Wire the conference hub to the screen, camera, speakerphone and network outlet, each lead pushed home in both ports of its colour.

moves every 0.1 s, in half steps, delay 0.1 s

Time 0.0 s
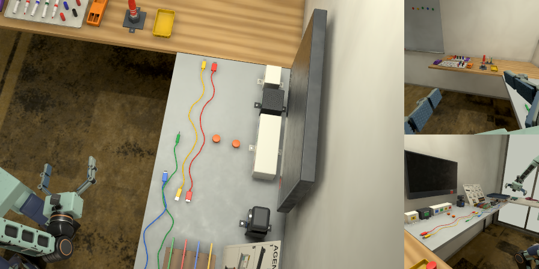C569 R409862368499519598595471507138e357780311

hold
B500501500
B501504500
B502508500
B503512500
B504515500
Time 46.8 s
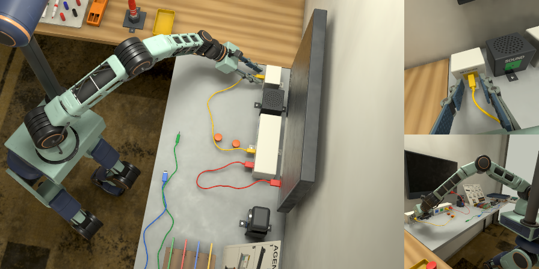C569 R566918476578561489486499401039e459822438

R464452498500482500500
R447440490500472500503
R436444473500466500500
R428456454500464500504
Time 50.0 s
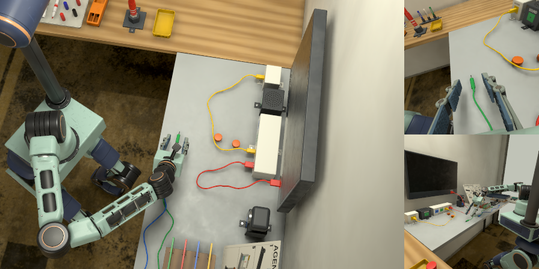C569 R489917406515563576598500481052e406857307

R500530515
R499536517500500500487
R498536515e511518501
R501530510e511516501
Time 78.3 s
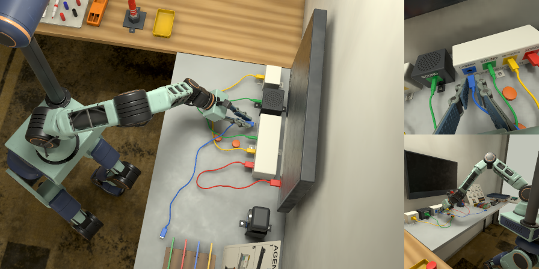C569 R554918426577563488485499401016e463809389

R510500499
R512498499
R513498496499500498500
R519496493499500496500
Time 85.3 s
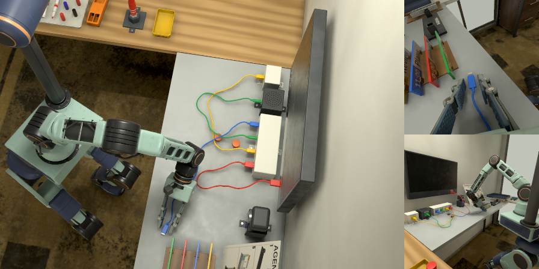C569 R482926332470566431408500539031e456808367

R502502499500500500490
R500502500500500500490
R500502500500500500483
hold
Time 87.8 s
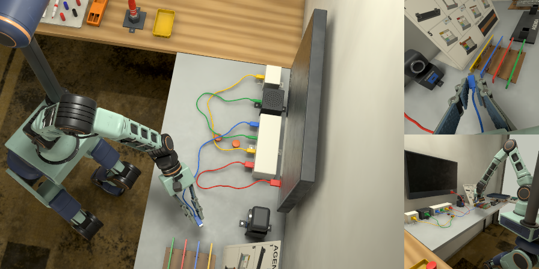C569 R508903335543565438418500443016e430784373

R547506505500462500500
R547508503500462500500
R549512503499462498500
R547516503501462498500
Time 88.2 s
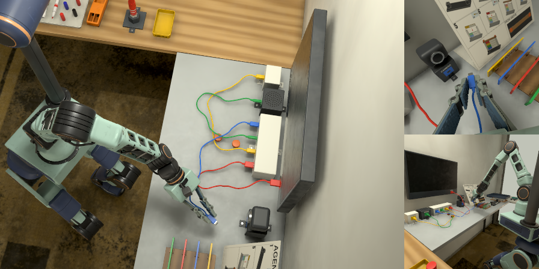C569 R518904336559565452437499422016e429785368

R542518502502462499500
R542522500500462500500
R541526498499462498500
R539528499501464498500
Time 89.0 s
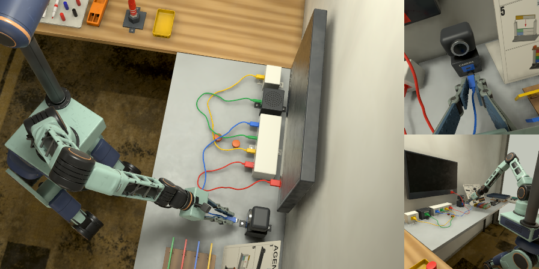C569 R533915336574565487483500401016e427799342

R506510500500498500500
hold
hold
R506502500
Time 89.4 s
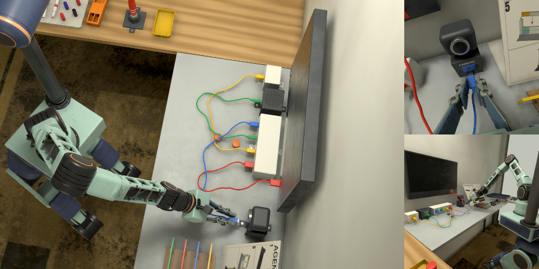C569 R535917336575565488485500401016e428802339

R515506500500498500500
R523510500
R524510497500498500500
R520504498
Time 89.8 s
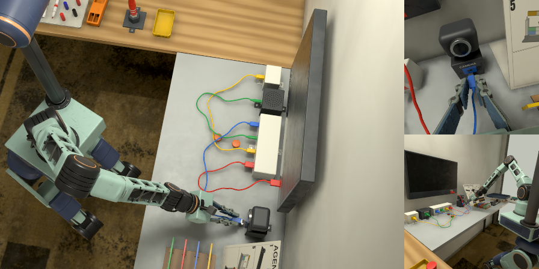C569 R538918335575565489486500401016e430804339

R514500498
R510500499
R510500499
R512498499
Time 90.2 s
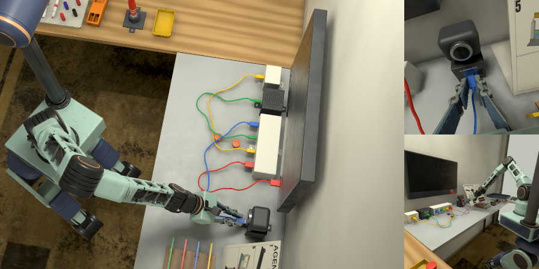C569 R541918335575565489486500401016e432806339

R515498496498500499500
R520496496496500495500
R524494495
R526492495498500494500
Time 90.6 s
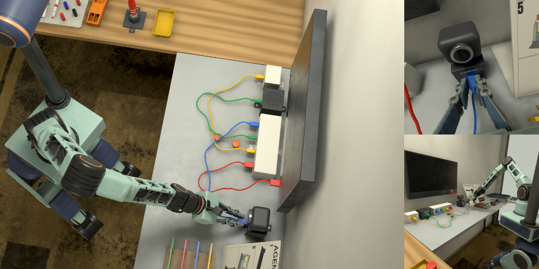C569 R543918335575565489486499401016e434806340

R529490494498500492500
hold
R529490494
hold
hold
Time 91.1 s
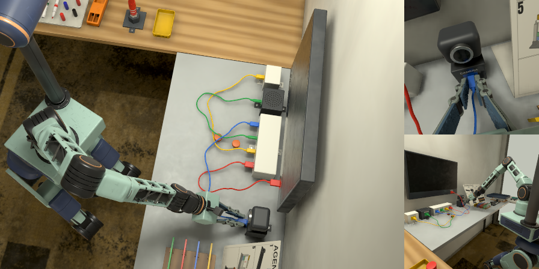C569 R543918335575565489486500401016e434807339

R515494496499500496500
R502498499499500498500
R500498500499500498500
R500500500500500500525
hold
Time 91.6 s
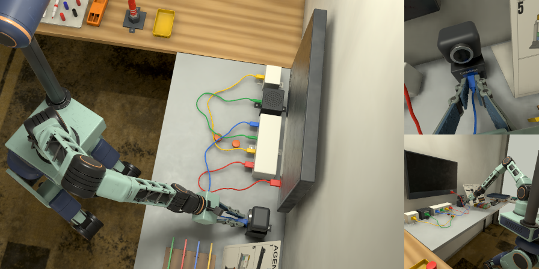C569 R543918335575565489486500401016e433806339

hold
hold
hold
hold
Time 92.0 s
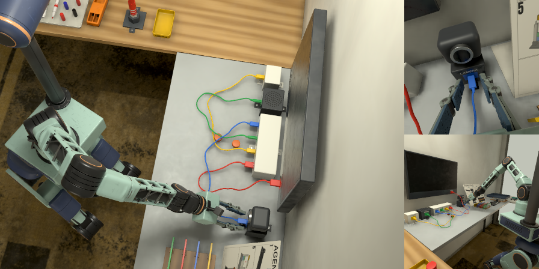C569 R543918335575566489486500401041e434806340

R498498501
R490492501
R478484502500500500509
R460472505
R444458508499500498516
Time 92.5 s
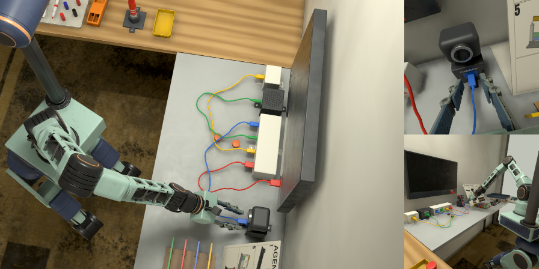C569 R540917335575566489486500401041e431804340

R432452509
R428450510500498500506
R430450510
R432452509502500501506
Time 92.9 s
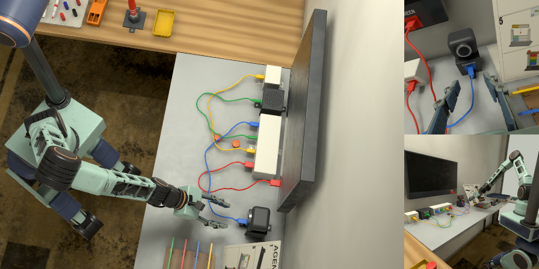C569 R526907337575565489486499401063e418794342

R440458509
R452466508
R466476504
R480486502
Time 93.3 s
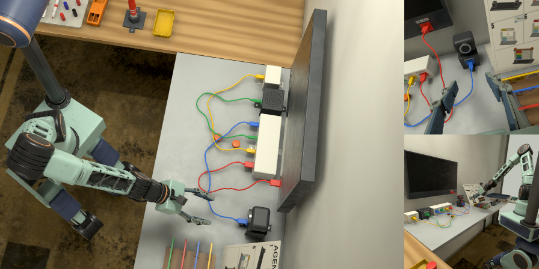C569 R513898339575566489486500401069e403786347

R492494502
R498498501
hold
hold
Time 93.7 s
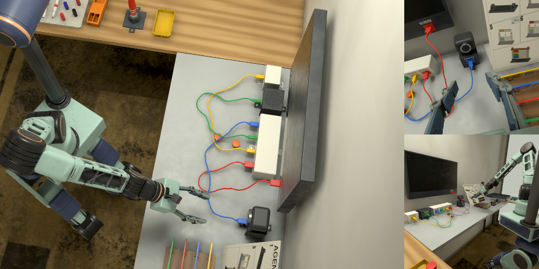C569 R510896339575566489486500401069e400785349

hold
hold
hold
hold
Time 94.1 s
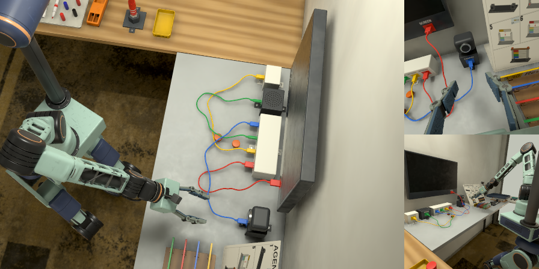C569 R510896339575566489486500401069e399785348

hold
hold
hold
hold
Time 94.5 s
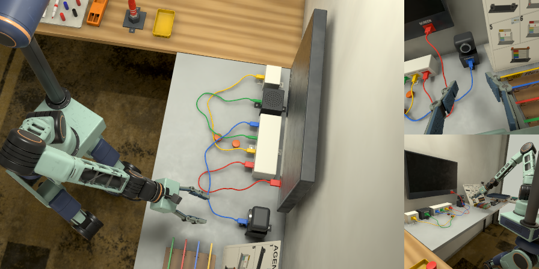C569 R510896339575566489486500401069e399785348

done
